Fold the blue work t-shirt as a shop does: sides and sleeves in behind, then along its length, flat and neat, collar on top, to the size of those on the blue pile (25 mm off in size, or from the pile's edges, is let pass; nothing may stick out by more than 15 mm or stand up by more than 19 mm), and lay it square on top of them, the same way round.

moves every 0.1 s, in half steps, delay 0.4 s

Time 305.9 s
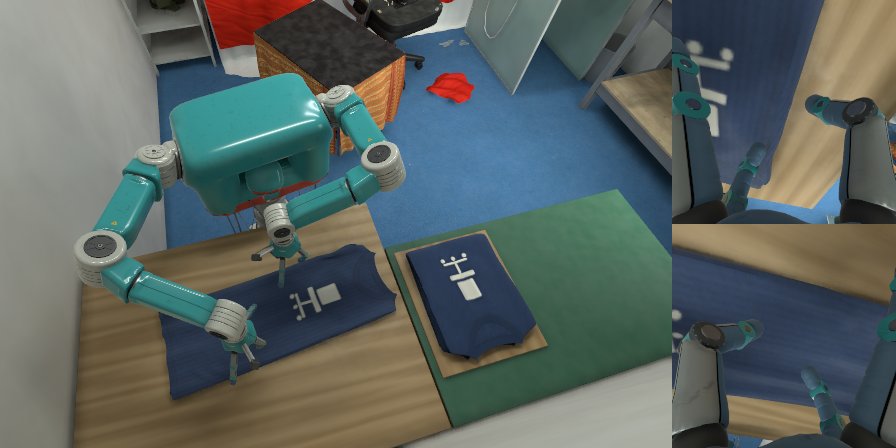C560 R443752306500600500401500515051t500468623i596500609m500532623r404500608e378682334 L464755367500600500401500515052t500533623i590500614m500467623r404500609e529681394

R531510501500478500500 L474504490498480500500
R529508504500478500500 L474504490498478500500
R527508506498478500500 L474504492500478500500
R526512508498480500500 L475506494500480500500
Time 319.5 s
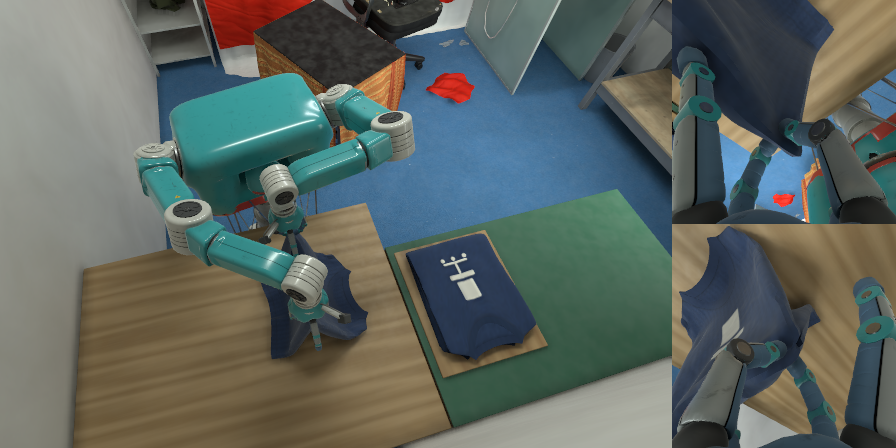C560 R486716315500600500404500472002t500494621i575500622m500510621r424500622e423674349 L471715368500600500404500472002t500503622i581500620m500487621r424500621e533663403

R500462502500510498500 L519462505500510498500
R496462501499514496500 L521462505502512498500
R492462501499516496500 L523462507501516496500
R488462500499518496500 L523464505501518494500
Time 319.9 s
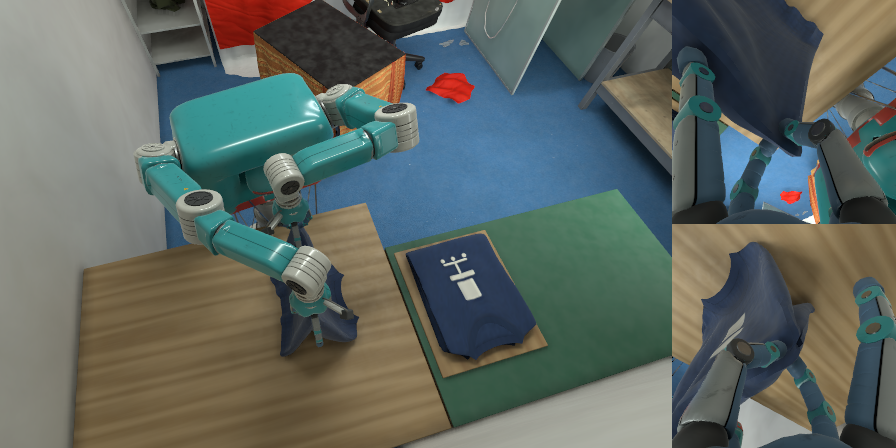C560 R487708315500600500403500476002t500494621i575500622m500510621r424500622e429673355 L474708369500600500403500477002t500503622i581500620m500487621r424500621e535659406

R488464502501520494500e478474491 L525466506501520494500
R488468502501520494500e463470479 L525468504501520494500
R486472500499518494500e463476479 L521470503499518494500
R488474504499516494500e470482486 L518472501499516494500e505488509
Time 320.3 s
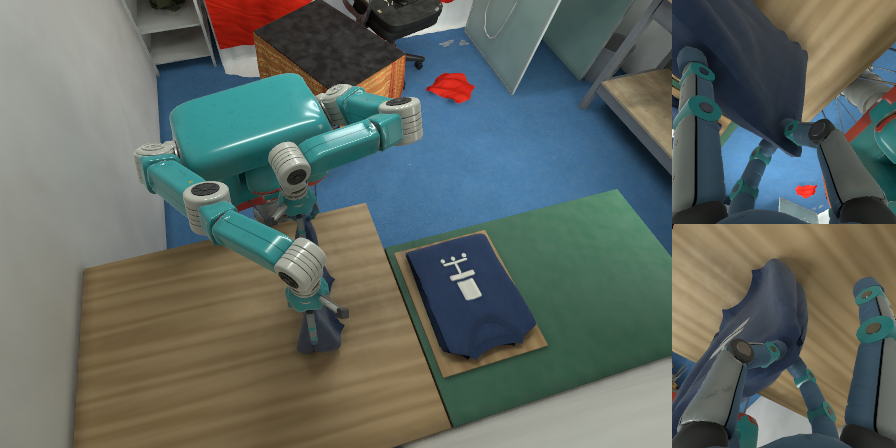C560 R486700315503600500401503489002t500494621i575500622m500510621r424500622e432670359 L480699370503600501401503489002t500503621i581500620m500487621r424500621e538656409

R491474505501516496500 L521476503501514496500e502484514
R490478503499514496500 L516478502501512496500e500482514
R490482503499510496500 L514482502499512496500e502486512
R492484503499508496500 L508486501500510498500e501492510
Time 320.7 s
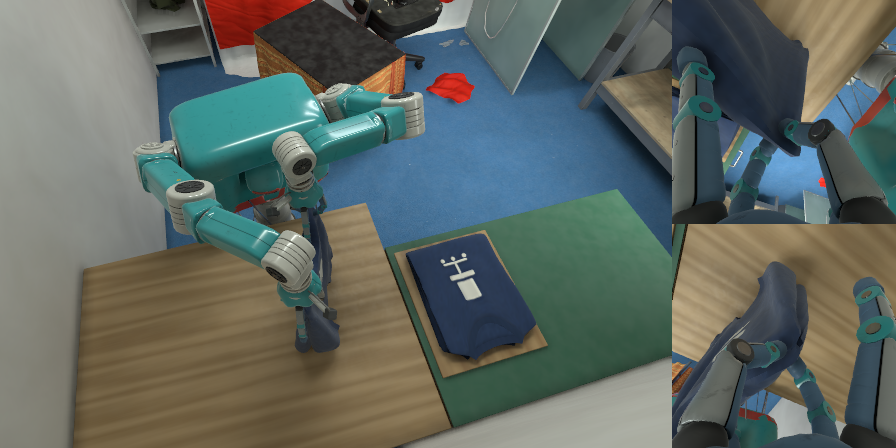C560 R484694315507600499400507502002t500494621i575500622m500510621r424500622e425664356 L486693370508600500400508503002t500503622i581500620m500487621r424500621e539654411

R496486503500508498500 L506488501500506498500
R496490503 L506490501500504498500t500472474
R498494502500502500500
R498496502 L500496502
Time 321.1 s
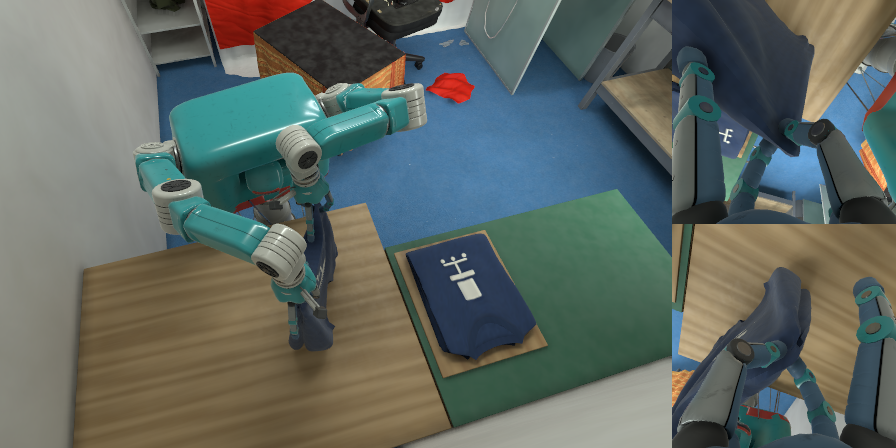C560 R482690315510600499401510510002t500494621i575500622m500510621r424500622e421662354 L488690370510600500401510511002t500503622i581500620m500487621r424500621e539652414

hold
hold
hold
hold
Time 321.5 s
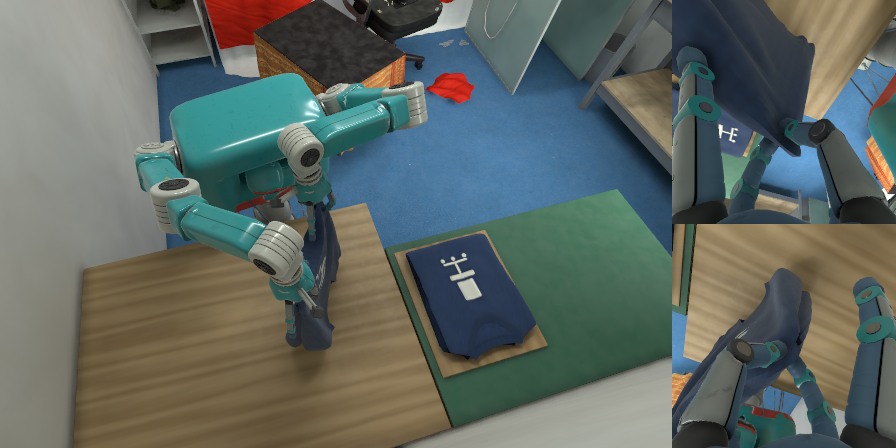C560 R482689315510599499401510513002t500494621i575500622m500510621r424500622e420661354 L490689370510599499401510514002t500503622i581500620m500488621r424500621e539651414

hold
hold
hold
hold
